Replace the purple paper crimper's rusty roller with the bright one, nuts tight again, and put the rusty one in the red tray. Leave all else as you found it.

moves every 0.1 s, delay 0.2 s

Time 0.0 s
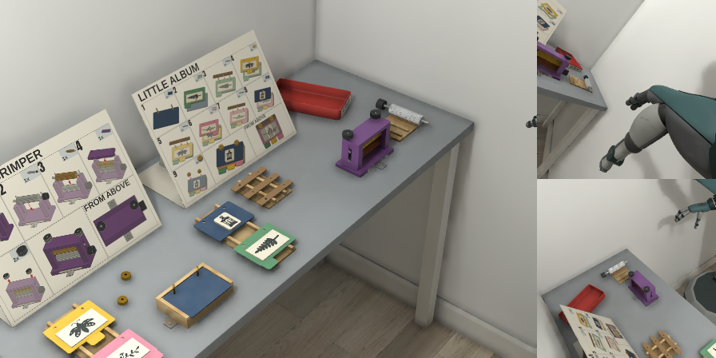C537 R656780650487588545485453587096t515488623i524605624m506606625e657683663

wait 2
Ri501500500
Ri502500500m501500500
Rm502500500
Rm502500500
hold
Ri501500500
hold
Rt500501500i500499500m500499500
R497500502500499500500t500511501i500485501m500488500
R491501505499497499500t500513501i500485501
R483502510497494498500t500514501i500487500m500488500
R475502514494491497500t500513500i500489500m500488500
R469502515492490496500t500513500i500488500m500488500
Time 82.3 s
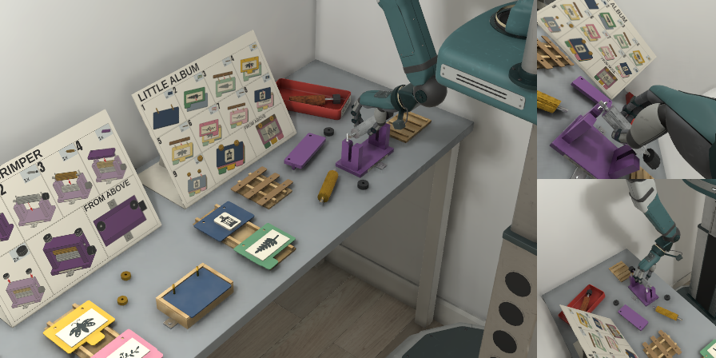C537 R559793691483595525426471561022t517528624i524566626m507565625e566670688

R500513500
R500515500
R500516500
R501518500
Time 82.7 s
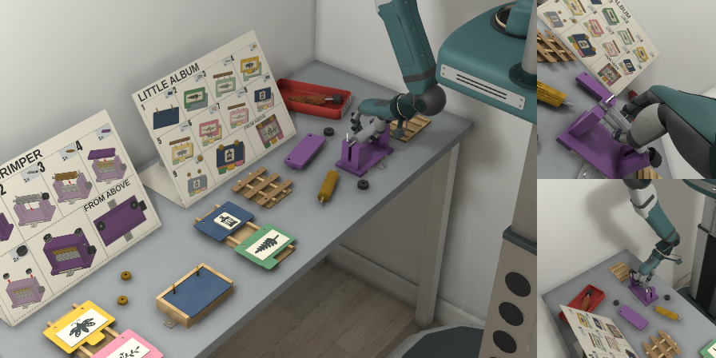C537 R559800691483595525426471561022t517528624i524566626m507566625e566676688

R501517500
R501516500
R501513500
R501508500
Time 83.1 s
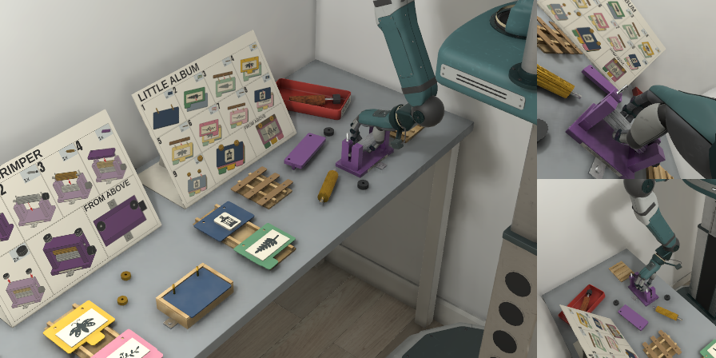C537 R559808691483595525426471561022t516528624i524566626m507566625e567683687

hold
hold
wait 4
R502498500
hold
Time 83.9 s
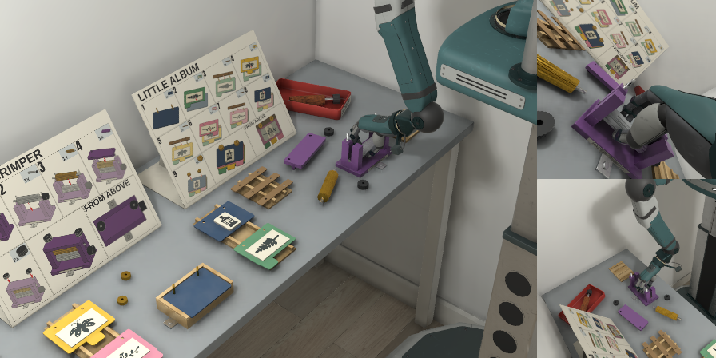C537 R559809690483595525426471561022t516528624i524566626m507566625e567685687

Rt501527490
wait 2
R501500500t500514496i499493498m499493497
Rt501500500i500499500m500499500
Rt500498500i500502500m500502500
Rt500496500i500504500m500504500
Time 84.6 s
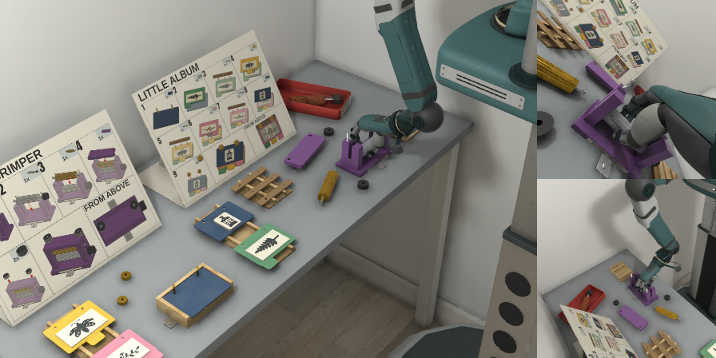C537 R559809691483595525426471561024t516528625i524566626m507567625e568685687

Rt500492500i500507500m500508500
Rt499493500i500507500m500507500
Rt499496500i500503500m500503500
hold
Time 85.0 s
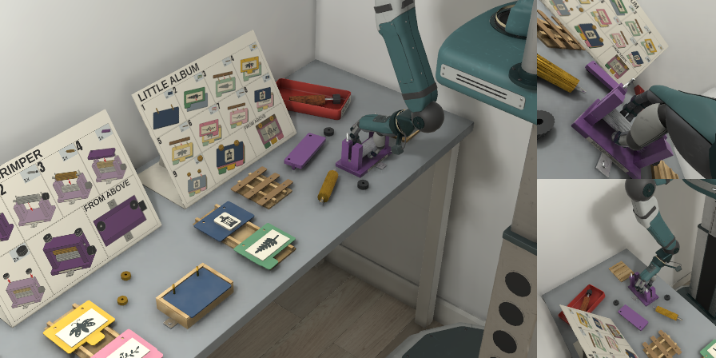C537 R560809691483595525426471561038t516521625i524574626m507574626e568685687

R500496500t500501500
R500488500t500501500
R500480500t500499500
R500475500t500499500
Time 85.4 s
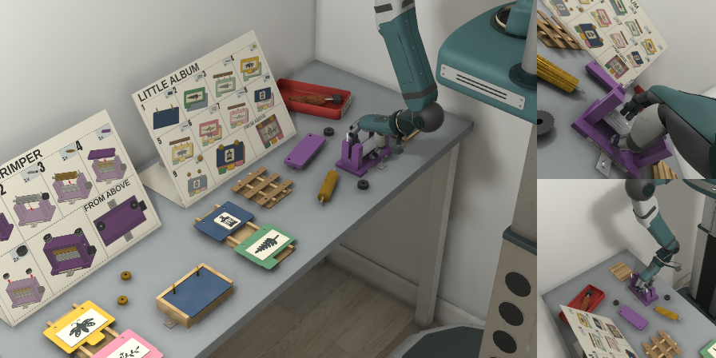C537 R560808691483595525426471561039t515520625i524574626m507574625e567683687

R500472500
R499471499500499500500
R492472491502496502500
R480476480504492506500
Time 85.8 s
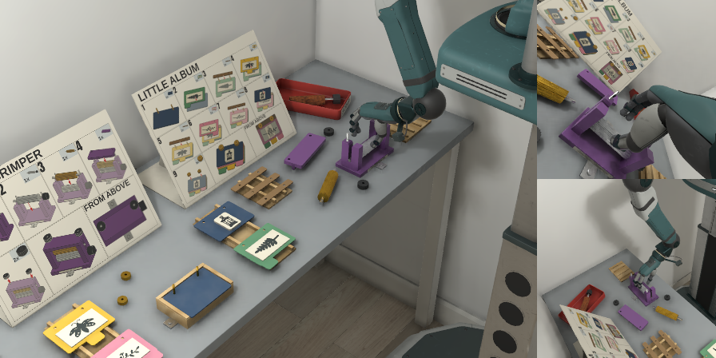C537 R559795690483595525426471561040t515519625i524574626m507574625e566672688

R472483469503488507500
R468492463501486505500
R469504461499485500500
R471516461496486495500
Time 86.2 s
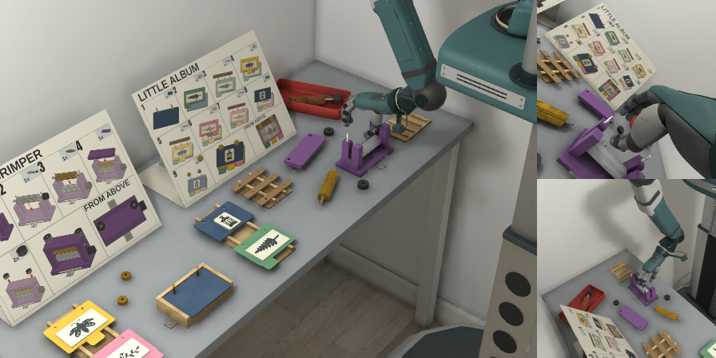C537 R551788681474593526421464550040t515519625i524574626m507574625e557669678

R474523463493487491500
R478526465493489489500
R484525473495492491500
R492521485497496495500
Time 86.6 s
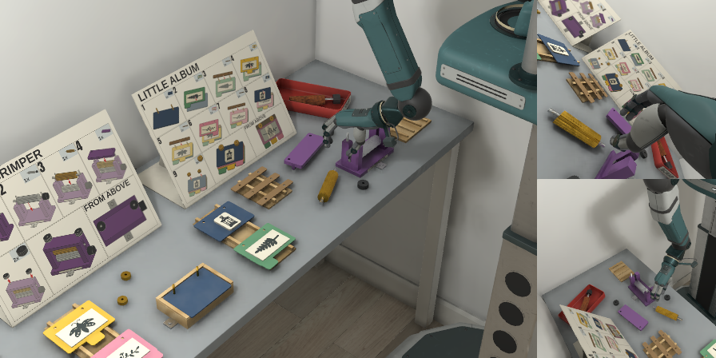C537 R538797664479597513409476534040t515519625i524574626m507574625e549669663

R498514494
hold
R499501499
R499500499500500500500
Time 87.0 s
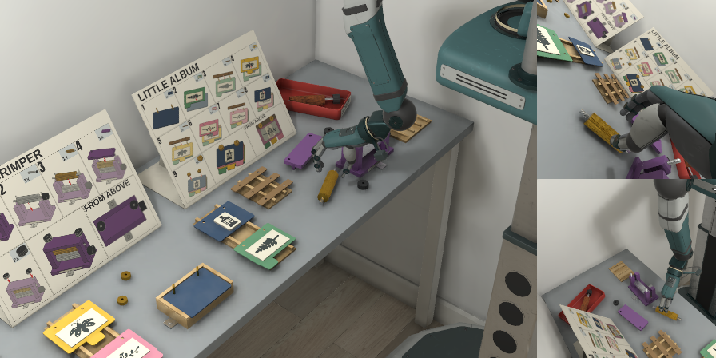C537 R536803660483598510407481531040t515519625i524574626m507574625e548672659

hold
hold
R500506501t500502500i500498500m499499500
R499514501m500498500
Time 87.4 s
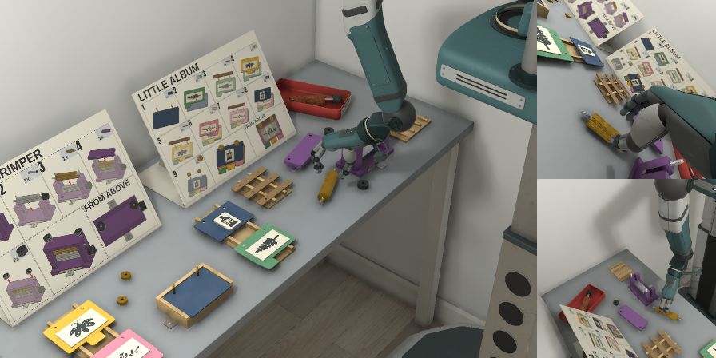C537 R536803660483598510407481531040t515519625i524574626m507574625e547672659

R499519500
R499520500m500499500
R499518500
R500514500
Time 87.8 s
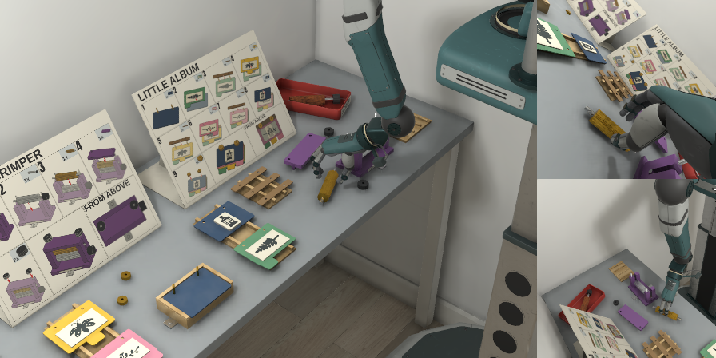C537 R536810660483598510407481531036t516521625i524572626m507572625e548679659

R500508500
hold
hold
Rt500505500i500493500m500495500
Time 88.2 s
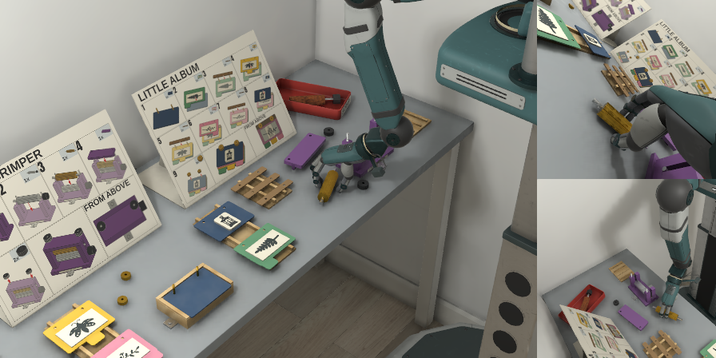C537 R536814660483598510407481531036t516521625i524572626m506572625e549683658

hold
Rt500505500i500493500m500495500
R501500500t499505500i500499499m500494500
Rt499500500m500495500
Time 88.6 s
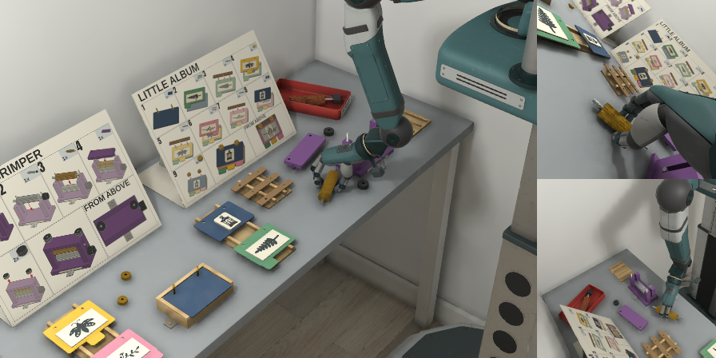C537 R535814660483598510407481531027t516525625i524566626m506568626e549683658

Rt500504499i499495499m500498499
Rt501514496i499489498m500494497
Rt502523492i498486496m499490495
Rt502526491i498486496m499489495
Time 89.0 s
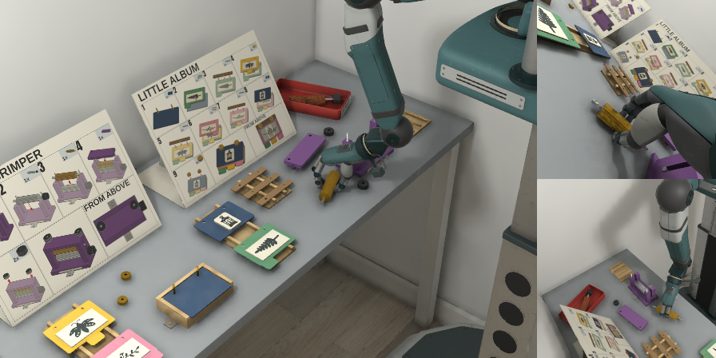C537 R536814660483598510407481531023t515527624i524565626m507565625e549683658

Ri498486496
Rm500489496
hold
hold
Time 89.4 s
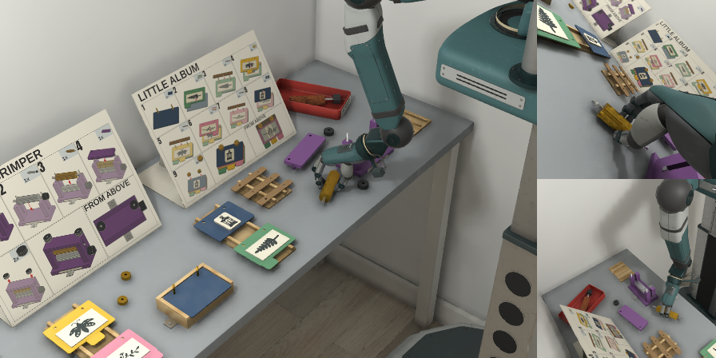C537 R536814660483598510407481531022t515528624i524565626m507565625e549683658

hold
hold
R499500500
hold
hold
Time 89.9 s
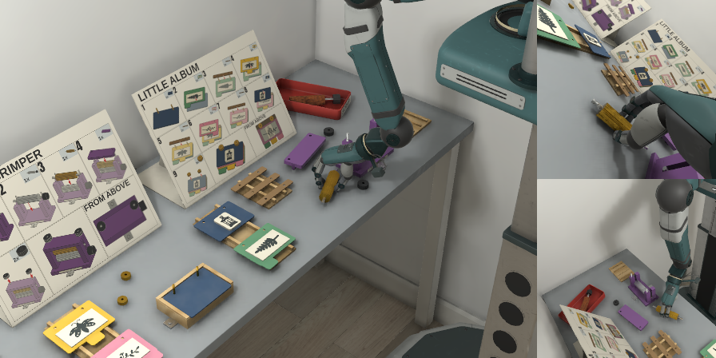C537 R536814660483598510407481531022t515528624i524564626m507565625e549683658

hold
R500492500
R500484500
R500473500
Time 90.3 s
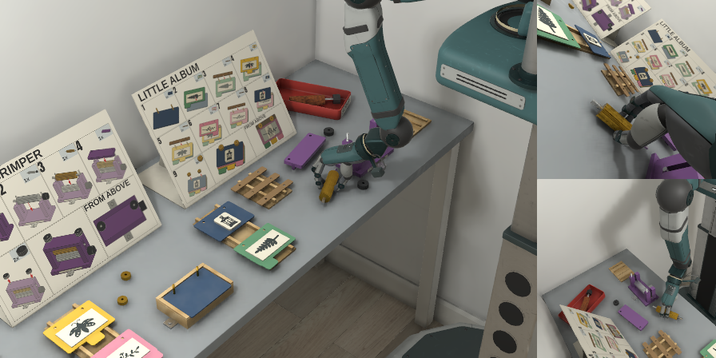C537 R535813660483598510407481531022t515528624i524564626m507565625e549682658

R500463500t504524492i497485495
R501458502
R503458505501502502500
R508461513502504505500
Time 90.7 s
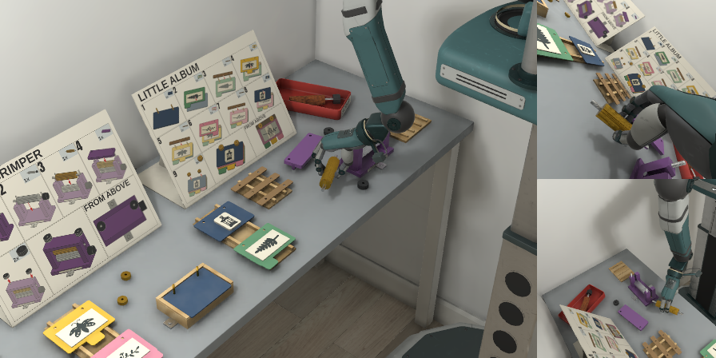C537 R536799660483598510407481531022t516527624i524564626m507565625e547668659

R513465522504507508500
R519474530505510509500
R524482535506512508500
R527489538504513503500
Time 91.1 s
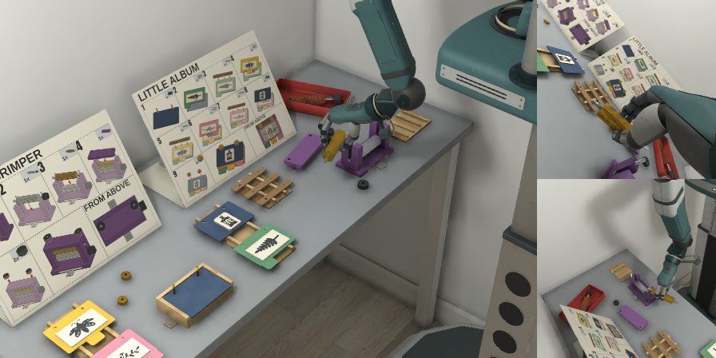C537 R542784670474595518414469540022t516527624i524564626m507565625e551660667

R527494538500513497500
R526498533496512492500
R524501529494510489500
R522503526492509488500
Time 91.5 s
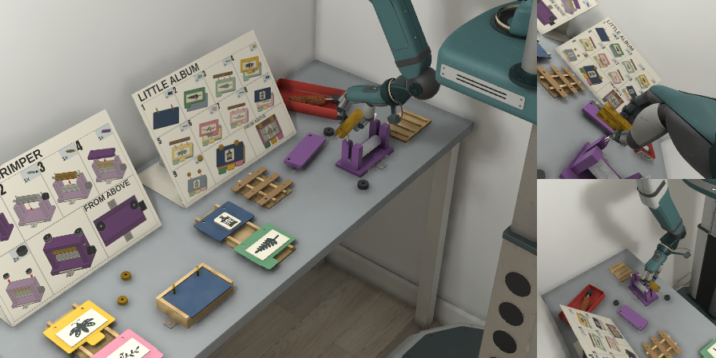C537 R551782683481596521420472553022t516527624i524564626m507565625e560657681

R521505522491508489500
R515509515494506492500
R508511508497503496500
R503507503
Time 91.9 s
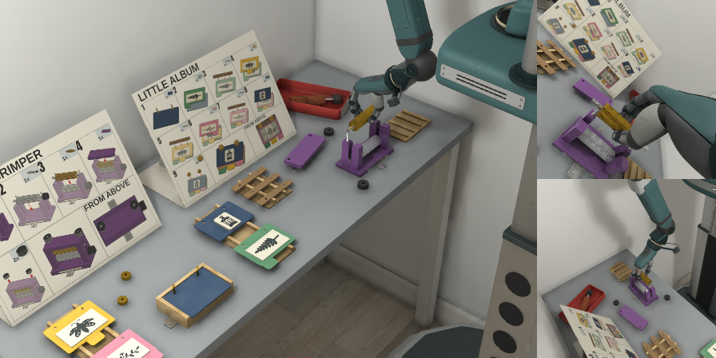C537 R560785692497599512424490564022t516527624i524564626m507565625e567651688

R501502501
hold
hold
R499503502496500496500
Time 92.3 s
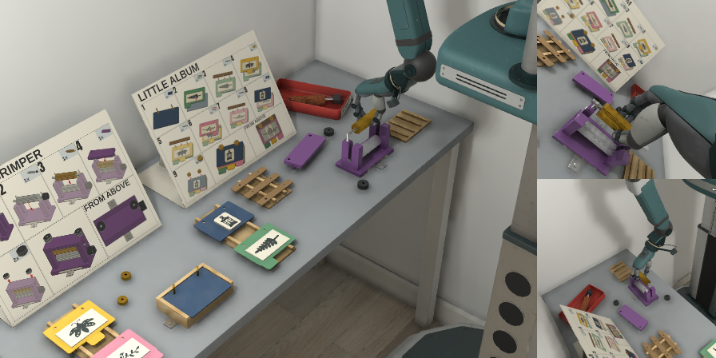C537 R561787693498599511425491565022t516527624i524564626m507565625e568652689

R498506503492500492500
R498508503490500490500
R498510503491499490500t501525492m499490496
R499510502494499494500
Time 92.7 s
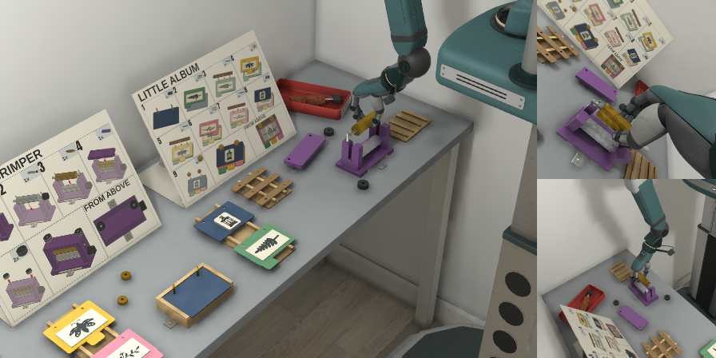C537 R560790693509600500424507565022t516527624i524564626m507565625e568649689

R500510500497500497500
R500510499
R500510500
R500511500
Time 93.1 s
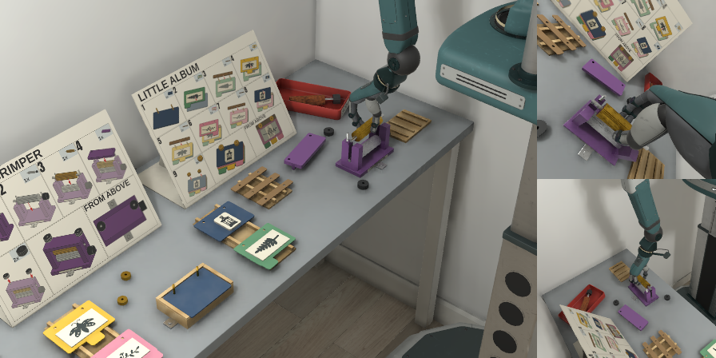C537 R560795693514599496425513564022t515527624i524564626m507565625e568651689

R500512500
R500513500
R500512500
R500507500
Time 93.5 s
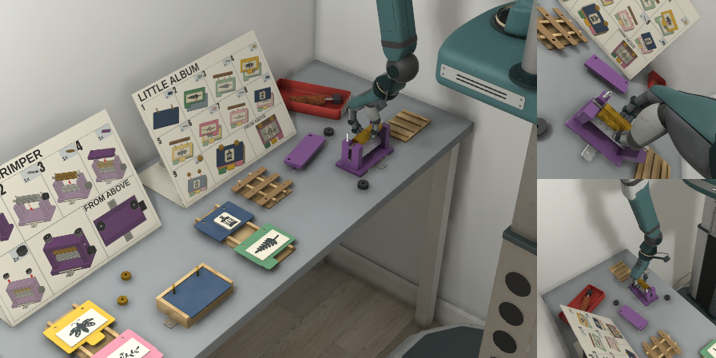C537 R560800693514599496425513564022t515527624i523564626m507565625e568657690

hold
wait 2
R500500500t501513497i499492498m500495498
Rt500501500i500499500m500499500
Rt500498500i500502500m500502500
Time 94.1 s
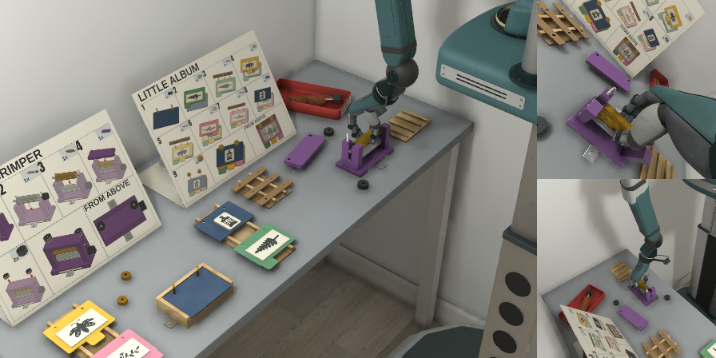C537 R560802693513599496425513564023t515527624i524564626m507565625e567659690

Rt500497500i500504500m500504500
Rt500493499i500510499m500509499
Rm500507500
Rt500497500i500504500m500504500
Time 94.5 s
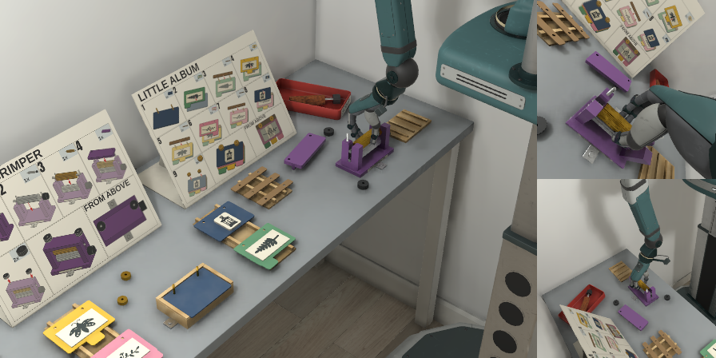C537 R560802693513599496425513564029t515524625i524568626m507568625e567659690

hold
R500496500i500499500
R500487500t500501500
R500478500t500489500i500511500m500512500
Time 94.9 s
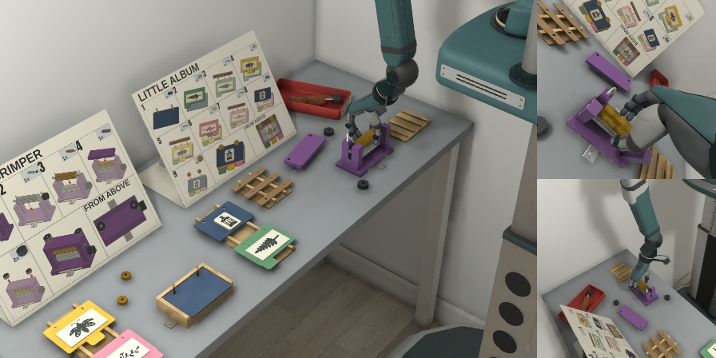C537 R560802693513599496425513564039t515519624i524574626m507574625e567658690

R499472501501500501500t500487500i500514500m500514500
R492474502504499504500
R480482503508497509500
R470492504511496512500t500498500
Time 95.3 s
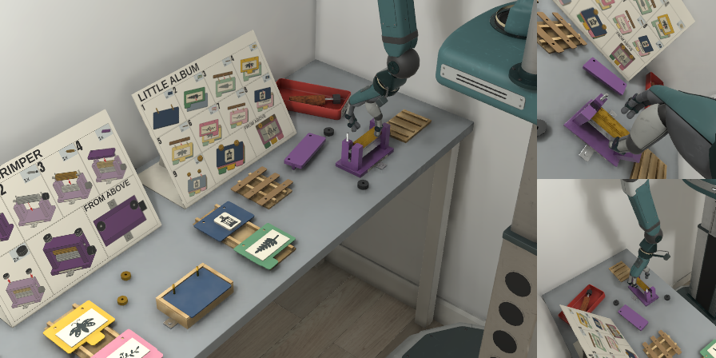C537 R560792694512599497424511564060t515510625i524585626m507585625e568649689

R464499503511495514500
R458505503508494511500
R452512503502494505500
R449518502497494498500
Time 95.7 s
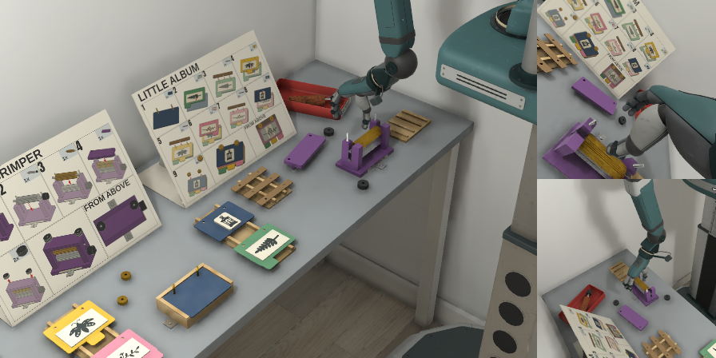C537 R544790696494599513420487558066t515506624i524587625m507587625e563654684

R450522500493494492500
R461522499493495491500
R478519499496497495500
R492514499498499498500
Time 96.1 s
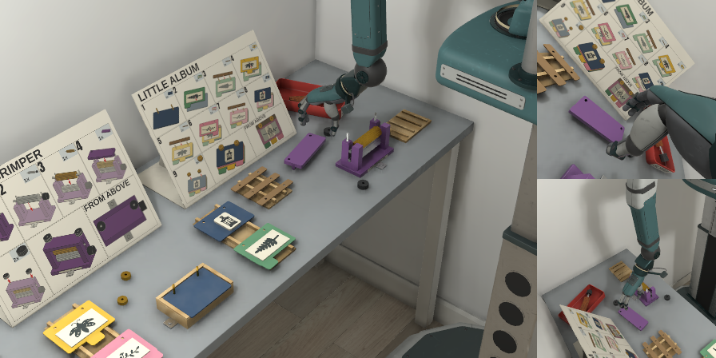C537 R526798697499600506415496553066t515506624i524587625m507587625e557659678

R498506499
hold
hold
hold
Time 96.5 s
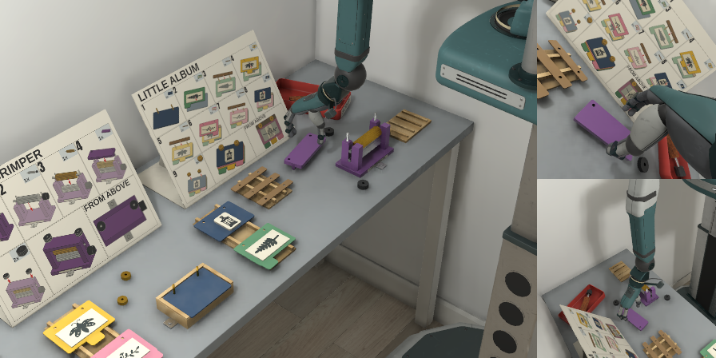C537 R522802696503600504414500551066t515506625i524587625m507587625e556662677

R500506500
R500513499501499500500
R499517499
R499518499
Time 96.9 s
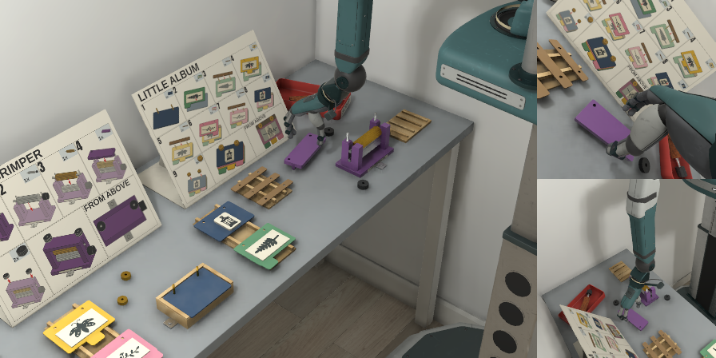C537 R522805696503600504414500551066t515506625i524587625m507587625e556665677

R500517500500499500500
R500513500
R500507500
R500502500500500500500
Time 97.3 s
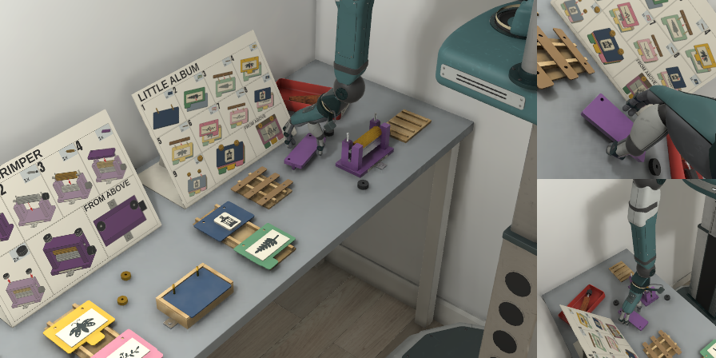C537 R522812696503600504413500550066t515506625i524587625m507587625e556672676

hold
Rt500505500i500495500m500495500
hold
Ri500495500m500495500
Rt500504500i500495500m500495500
